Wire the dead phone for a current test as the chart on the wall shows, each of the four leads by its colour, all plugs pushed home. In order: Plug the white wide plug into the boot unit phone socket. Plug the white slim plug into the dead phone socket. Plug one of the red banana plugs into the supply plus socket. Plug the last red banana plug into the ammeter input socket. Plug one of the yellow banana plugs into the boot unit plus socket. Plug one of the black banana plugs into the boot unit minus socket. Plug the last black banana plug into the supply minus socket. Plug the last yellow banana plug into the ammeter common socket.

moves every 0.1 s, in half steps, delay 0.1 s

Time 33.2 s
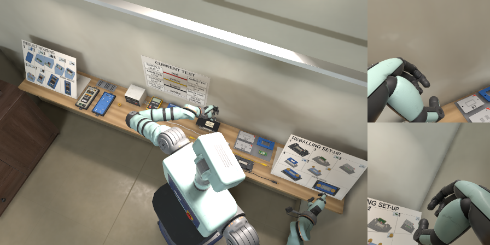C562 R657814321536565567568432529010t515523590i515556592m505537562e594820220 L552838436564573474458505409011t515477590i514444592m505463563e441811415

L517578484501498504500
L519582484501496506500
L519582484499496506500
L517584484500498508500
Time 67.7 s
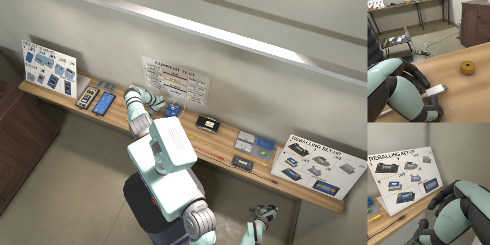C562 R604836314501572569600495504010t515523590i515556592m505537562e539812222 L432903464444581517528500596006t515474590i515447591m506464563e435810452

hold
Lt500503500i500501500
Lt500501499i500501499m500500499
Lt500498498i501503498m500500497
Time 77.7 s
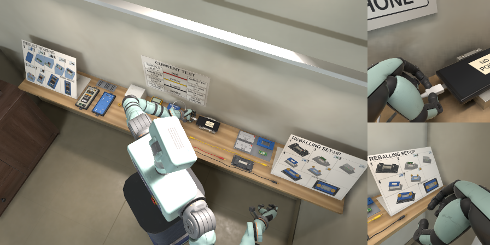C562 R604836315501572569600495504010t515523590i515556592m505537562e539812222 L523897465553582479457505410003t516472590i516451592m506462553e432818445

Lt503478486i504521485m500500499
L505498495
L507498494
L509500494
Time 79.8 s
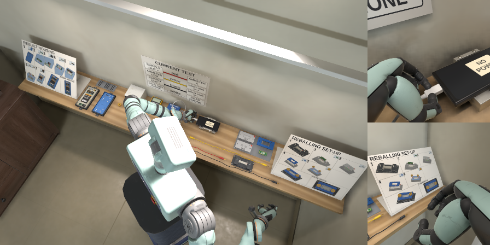C562 R604836315501573569600495504010t515523590i515556592m505537562e539812222 L525898464553582480457505410003t515472590i515450592m506463552e434819445

hold
L511498492
L511496494
hold
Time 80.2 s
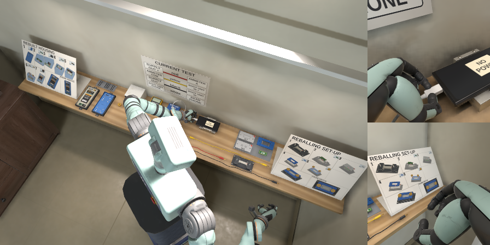C562 R604836315501573569600495504010t515523590i515556592m505537562e539812222 L525897464553583480457505410003t514471590i515450592m506463552e434819446

L511498492
hold
hold
L505498497t502488494i502512493
L500498500500500500500t500499500i500501500
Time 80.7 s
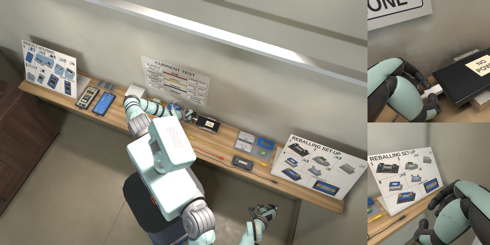C562 R604836315501573569600495504010t515523590i515556592m505537562e539812222 L525897464553583480457505410003t514471590i515450592m506463552e434819446

L498498498t499501500i499499500
Lt499502500i497498500
L500496500t500503500i499498500
L498494502t500503500i499497500
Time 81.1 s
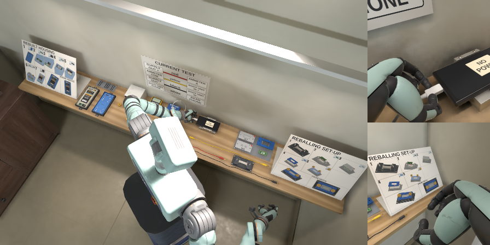C562 R605836314501572569600495504010t515523590i515556592m505537562e539812222 L524897464553583480457505410005t514473591i515449592m506463552e433819445

L493486504t500507500i499493499m500501504
L486474503t500505500m500500505
L480450500m500500505
L478424492i500499500m500500505e470436525
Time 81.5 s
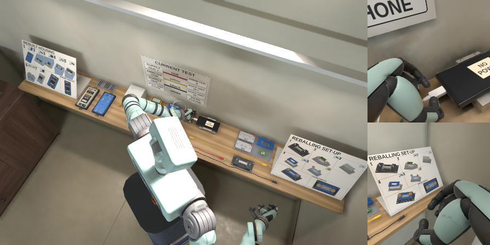C562 R604836315501572569600495504010t515523590i515556592m505537562e539812222 L523894465553583480457505410013t514478591i514443592m506463555e431816446

L491414475m499500505e477432525
L505412456498498498500e486444519
L518420441e497462515
L530432430498500498500m500500501
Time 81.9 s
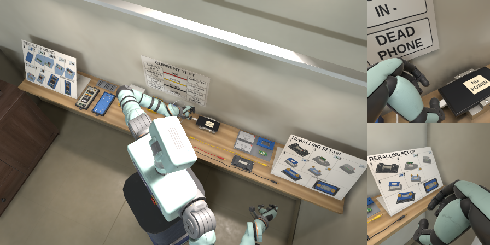C562 R604836315501572569600495504010t515523590i515556592m505537562e539812222 L521877459553582480458505409014t514479591i514442592m505463561e426803451

L539446422496500499500
L544458417
L548472415498498500500e541556491
L550486414e552570483
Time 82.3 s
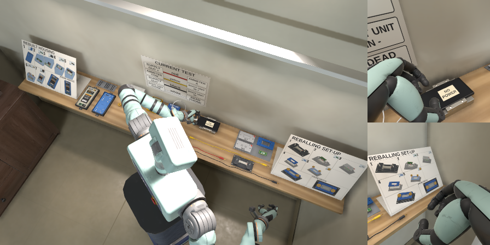C562 R604836315501572569600495504010t515523590i515556592m505537562e539812222 L528865443553582479459504409014t514479591i514442592m505463562e429805452

L552500414498498498500e555582470
L552510414498498498500e561586459
L552522416498498500500e561582451
L551534420498498500500e562574442
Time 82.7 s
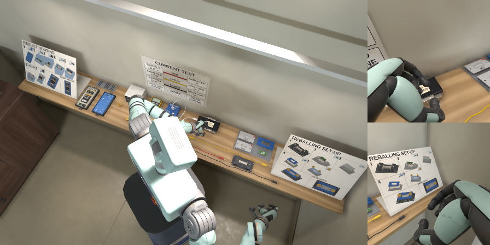C562 R604836315501572569600495504010t515523590i515556592m505537562e539812222 L540865423554581479461503408014t514479591i514442592m505463562e442822446

L548544427498498498500e557564439
L544554436498496498500e551554442
L535560450498496500500e543540450
L525558464498498500500e531526461
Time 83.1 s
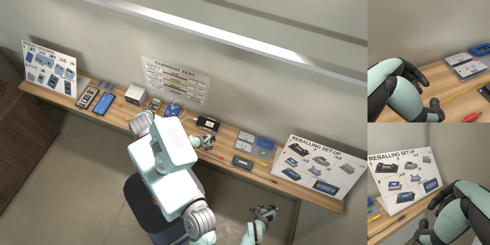C562 R605836314501572569600495504010t515523590i515556592m505537562e539812222 L551875407555581479463501407014t514479591i514442592m505463562e455837432

L513534483e516512480
L502508498e505502495
hold
hold
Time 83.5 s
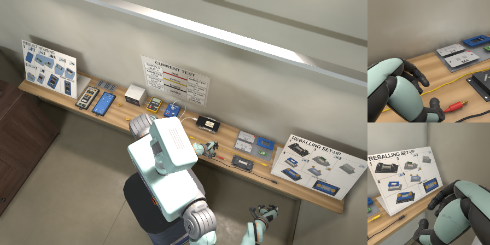C562 R605836314501572569600495504010t515523590i515556592m505537562e539812222 L555883402555581479464501407014t514479591i514442592m505463562e459841427

hold
hold
L498498502
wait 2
L513522495t500499500
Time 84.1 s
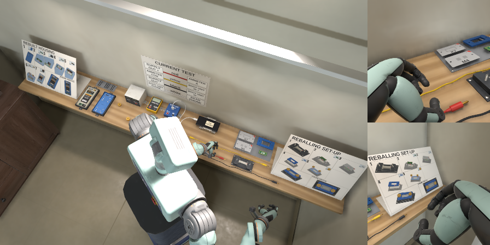C562 R605836314501572569600495504010t515523590i515556592m505537562e539812222 L555883402555581479464501407014t514479591i514442592m505463562e459841427

L530548488t500497499i500503499
L530554486498500500500t500498500i500502500e524520460
L522550489t500497499i500503499e517516466
L515542493t500500501i500500501e518508480
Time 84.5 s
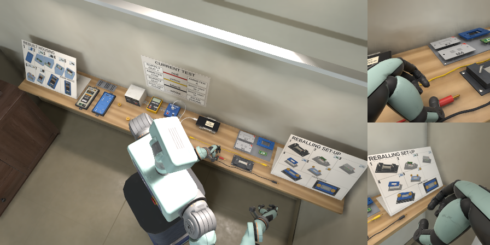C562 R605836314501572569600495504010t515523590i515556592m505537562e539812222 L561894399554581479464500407011t514477590i514444591m505463562e463843422

L509532496t500501500i500499500
L506524499i500499500
L504520499e503506485
L502516500e498508482
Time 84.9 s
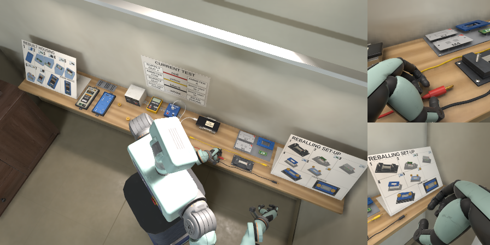C562 R605836314501572569600495504010t515523590i515556592m505537562e539812222 L563901398555581479464500407012t514478590i514443591m505463562e467845418

L500510500e497506484
L500504500
hold
Lt500500501
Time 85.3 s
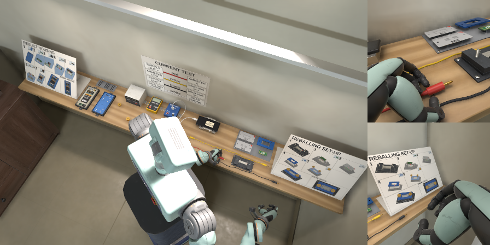C562 R604836314501572569600495504010t515523590i515556592m505537562e539812222 L564903398555581479464500407012t515478590i515443591m505463562e467846415

hold
Lt500498501i500502501
Lt500495501i500504501
hold
Li500505500
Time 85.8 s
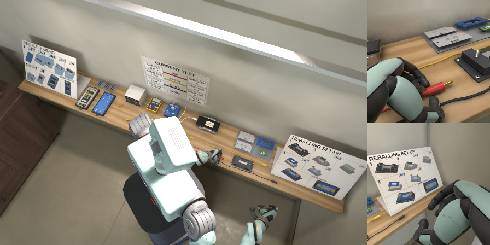C562 R604836314501572569600495504010t515523590i515556592m505537562e539812222 L564903398555581478464500407010t515477591i515444591m505463562e467846415

Li500505500
Li500505500
Lt499503499i501505500
Li501505500
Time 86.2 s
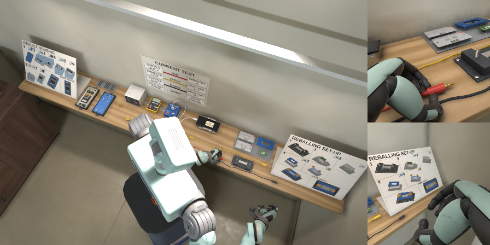C562 R604836314501572569600495504010t515523590i515556592m505537562e539812222 L564903398555581478464500407005t516474591i515450592m505463562e467846415

Lt499501500i500501500
Lt499497499i500502499m500500499
Lt500494499i501503498m500500497
Lt500493498i501505498
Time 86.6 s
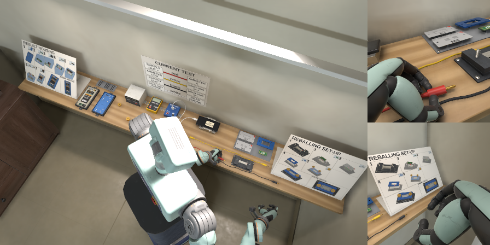C562 R605836314501572569600495504010t515523590i515556592m505537562e539812222 L564903398555581478464500407005t515475590i516452591m505463562e467846415

L498500502i501505498m500500497
L497494505t500494498m500500497
L495486505t500493498
L491478504t499494498m500500497
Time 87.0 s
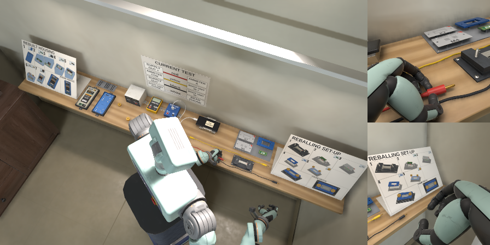C562 R605836314501572569600495504010t515523590i515556592m505537562e539812222 L563903398555581479464500407003t516473590i516453591m505463558e467846415

L489470504t500496499i500503499
L489460504t500497499i500502499m500500498
L489456504
L493470504i500503499e492496510
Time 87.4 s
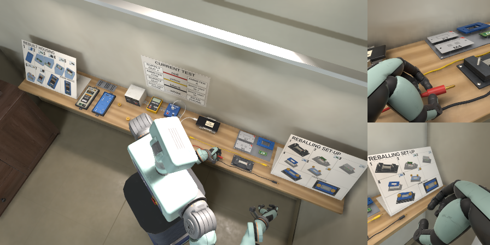C562 R605836314501572569600495504010t515523590i515556592m505537562e539812222 L562896399554581479464500407002t515473590i516453592m505463555e463846417

Lt500496498i500504498
Lt500497499
L498498502i501503499m500500501
L498494500500502500500i501504498
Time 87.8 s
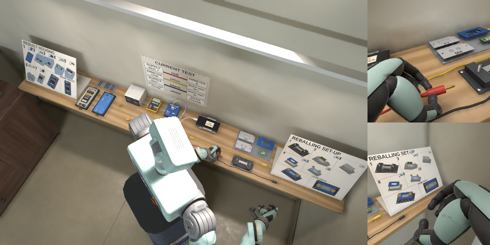C562 R605836314501572569600495504010t515523590i515556592m505537562e539812222 L561893399555581479464500407002t515473590i515453592m505463555e462845418

L496476501498516500500t501496498
L494456501496530503500t501495498i501505498m500499499
L493448504495536503500e499458574
L489448504495536503500t500493497i501506497m500499498e502450579
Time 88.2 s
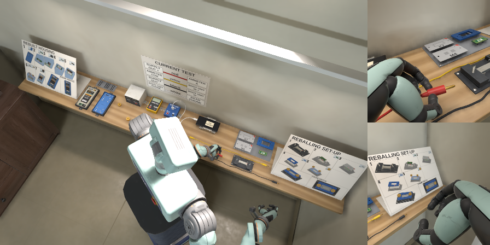C562 R605836314501572569600495504010t515523590i515556592m505537562e539812222 L560888399551581472453498412002t515473590i516453592m505463555e461842424

L485450505495538505500i501507496
L482450504495538505500t501492497
L480450504495538505500t501491496i501508495m500500499
L477452505495538505500t501490495i501509495
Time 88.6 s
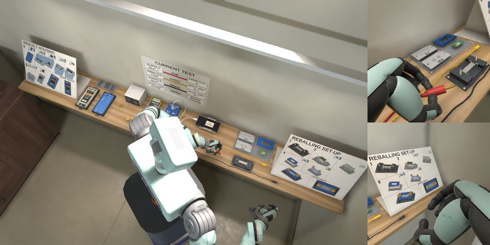C562 R605836315501572569600495504010t515523590i515556592m505537562e539812222 L557877399538582456431494428002t514473590i516453591m505462554e461831441

L473454506495538505500
L471456506497538505500
L469460507497538507500e509410551
L465462507497538507500e512404547
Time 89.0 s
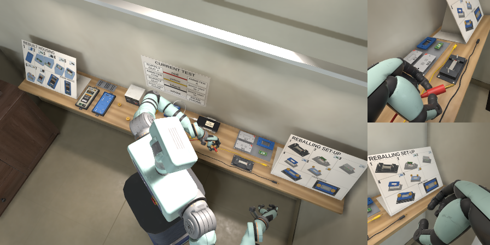C562 R605836314501572569600495504010t515523590i515556592m505537562e539812222 L550868399521582446414490451002t515472590i516454591m505462553e461815453

L463462510497538507500e510404539
L459464511498540509500
L457466509499540506500
L457470511499538506500
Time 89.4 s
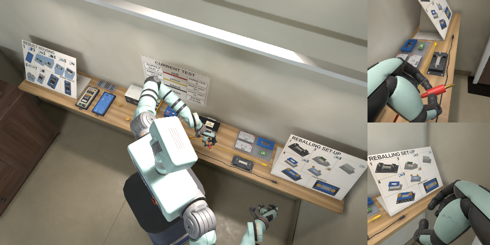C562 R605836315501572569600495504010t515523590i515556592m505537562e539812222 L540860401498582442403484481002t514472590i516454591m505462553e464789463

L455472511500538508500
L454472514500538508500
L452476516502536508500
L452478516501536506500
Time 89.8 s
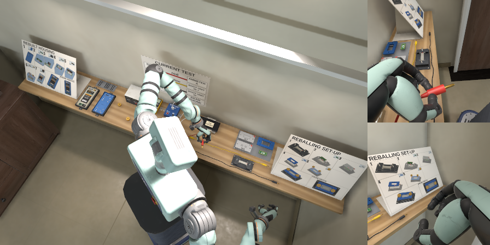C562 R605836315501572569600495504010t515523590i515556592m505537562e539812222 L531855404481581445402480505002t514472590i516454591m505462553e467774464

L448480513501540506500
L444482514501540506500
L444484518502538508500
L444488518504538507500
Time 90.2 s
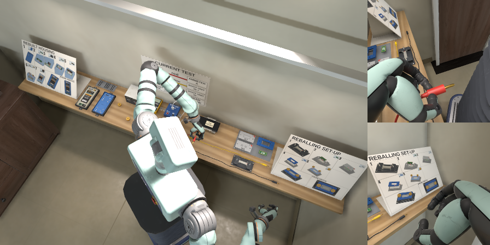C562 R605836315501572569600495504010t515523590i515556592m505537562e539812222 L519851407463581454408477532002t514472590i516454591m505462553e460771465

L444490518503538505500
L443492520503538505500
L443496522505538505500
L441498522505538505500
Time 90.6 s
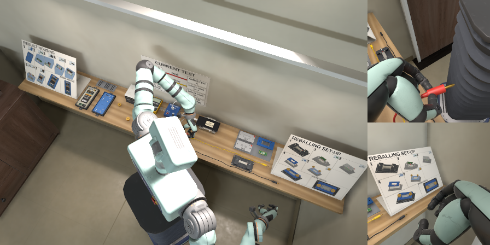C562 R605836315501572569600495504010t515523590i515556592m505537562e539812222 L506849412449581469422472556002t514472590i516454591m505462553e455769464

L439500523505538505500
L442502524505538505500
L442504526505538505500
L440506527507538505500
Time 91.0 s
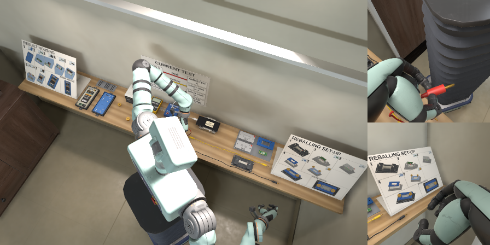C562 R605836315501572569600495504010t515523590i515556592m505537562e539812222 L493850418441580488441468574002t514472590i516454591m505462553e451767464

L440508527507538505500
L440512527507538503500
L441514529507538503500
L441514531507538503500
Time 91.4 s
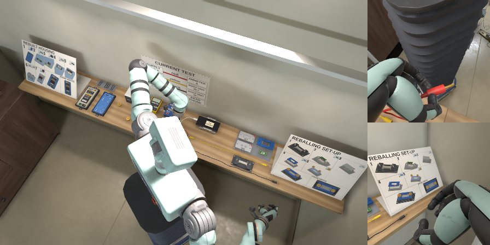C562 R605836315501572569600495504010t515523590i515556592m505537562e539812222 L479852425439579511468463587002t514472590i516454591m505462553e446766463

L443516530506538501500
L443516530506538501500
L443518530508538500500
L445520530508538500500
